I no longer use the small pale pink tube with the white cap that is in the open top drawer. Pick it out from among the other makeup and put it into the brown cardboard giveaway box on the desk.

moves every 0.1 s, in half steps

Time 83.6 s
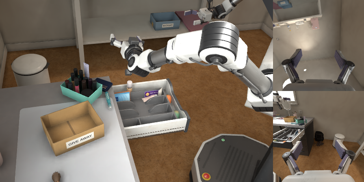C541 R586685629407507464463493593096e685622626 L495646501473507596405481475096e559594410

R501498498 L501498498
R501492498 L501494498
R501478498e493482500 L501480498e497482505
R501460498e493464500 L502462497e497464505
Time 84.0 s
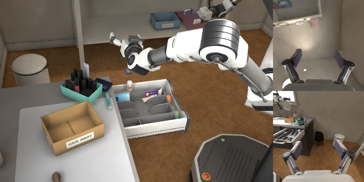C541 R586682629407507464463493593096e685621626 L495643501473507596405481475096e559593410

R504448498e496452499 L502448497e499454504
R504446498e498452499 L502446497e499454504
R501448498e496452499 L501448498e498454506
R501458498e488456499 L501458498e494458508
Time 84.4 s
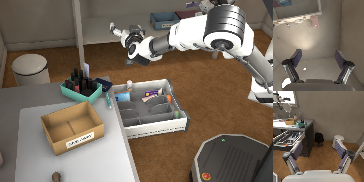C541 R586671629407507464463493593096e686611625 L495632501473507596405481475096e560583409

R501476498e484468501 L501476498e492470509
hold
hold
hold
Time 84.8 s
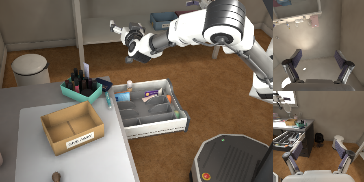C541 R586670629407507464463493593096e685607626 L495631501473507596405481475096e559579410

hold
hold
L504502501497502501500
L509510504492504502500
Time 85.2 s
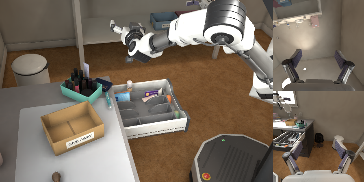C541 R586670629407507464463493593096e685608626 L495631501474508596405480476096e559579410

L516520509486506503500
L525530513479508505500
L534542518472512505500
L539552522467516506500
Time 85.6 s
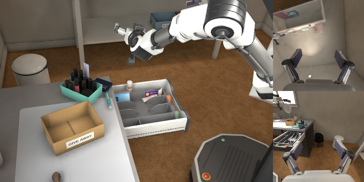C541 R586670629407507464463493593096e685608626 L500637504479520596405475484096e560577414

L543558525464518507500
L546562524465520508500
L551566528467524509500
L555572530470528508496
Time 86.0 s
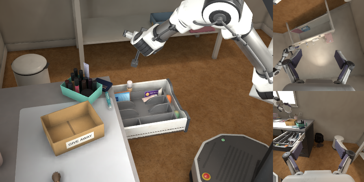C541 R586670629407507464463493593096e685607626 L510652511492545589406467508096e560574425

L559578534473530508500
L561582535477532509484
L561584535481536506500
L558586532481536506486
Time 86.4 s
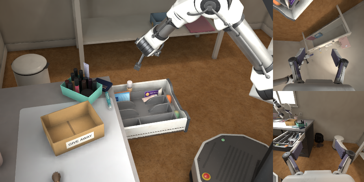C541 R586670629407507464463493593096e685607626 L522670519509559580413466535077e559576443

L551590528481536506500
L546588522480534508489
L536584515476530510500
L528580512472528512493
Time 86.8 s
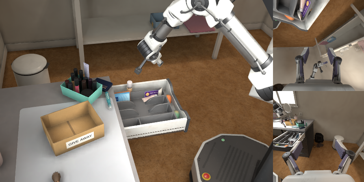C541 R586670629407507464463493593096e685607626 L530686523522570568424468557059e557583461

L520572509471524514500
L517566504468520515495
L512560501467518516500
L507554500468516519494
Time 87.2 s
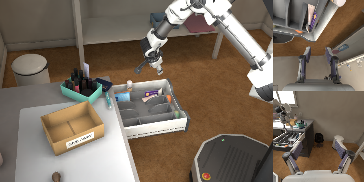C541 R586670629407507464463493593096e685607626 L533700525523585548437476574046e560589476

L506552499469516520500
L504550498468514522496
L502550494468514522500
L501550496470514523500
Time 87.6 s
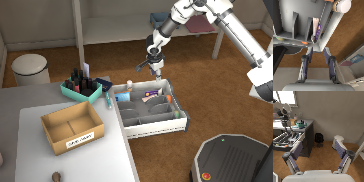C541 R586670629407507464463493593096e685607626 L534712525512597522450487586036e566594488

L499552494470514523500
L501556496471512524500
L501560496475510522500
L501560496480508518500
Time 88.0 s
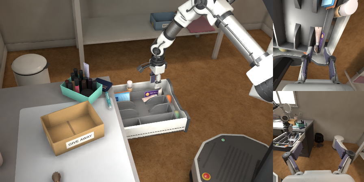C541 R586670629407507464463493593096e685607626 L534725524498600502459497591036e571603499

L501548496487504513500
L499532497
L499514497
hold
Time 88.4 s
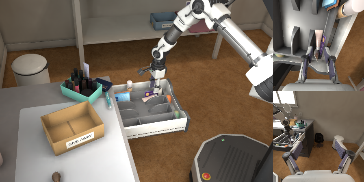C541 R586670629407507464463493593096e685607626 L534731524494600498460500592036e571609502

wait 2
L501500498500502500500
hold
L501498498500500500500
hold
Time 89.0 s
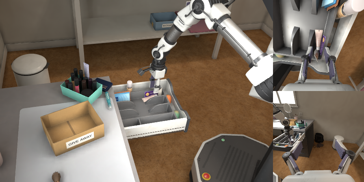C541 R586670629407507464463493593096e685607626 L534731524494600498460500592036e571609502

hold
L502502497500500500464
L502506497
L504510498
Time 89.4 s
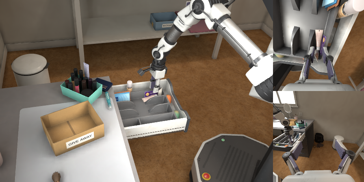C541 R586670629407507464463493593096e685607626 L534731524494600498460500592013e571609503

L504510498
L504510498
L504510498
L504510498
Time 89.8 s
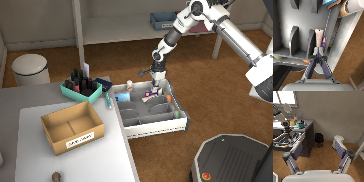C541 R586670629407507464463493593096e685607626 L534734524494600498460500592000e571611503

L504510498
L503510499
L503510499
L501510498
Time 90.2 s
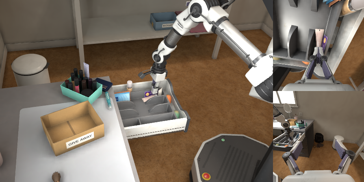C541 R586670629407507464463493593096e685607626 L535736524494600497460500592000e570613503

L501510498
L499510497
L499510497
L501512498
